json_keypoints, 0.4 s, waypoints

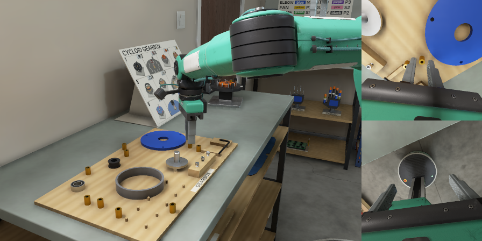R 347 -137 377, 0 1 -100, 0 -100 -1, 110. L 497 429 41, -1 0 -100, 77 -63 -1, 23. Base. Camera -23 1126 403, 59 -74 -33, -78 -62 0
{"right": {"points": [346.9, -138.7, 497.5, 346.7, -72.5, 378.1, 346.6, -202.5, 376.8]}, "left": {"points": [497.7, 428.7, 161.1, 513.3, 415.1, 41.0, 479.8, 442.5, 41.3]}, "base": [0.0, 0.0, 0.000]}

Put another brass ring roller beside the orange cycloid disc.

{"right": {"points": [347.1, -138.5, 497.4, 346.9, -72.4, 378.1, 346.8, -202.3, 376.8]}, "left": {"points": [498.0, 428.8, 152.7, 513.7, 415.3, 32.5, 480.2, 442.7, 32.8]}}
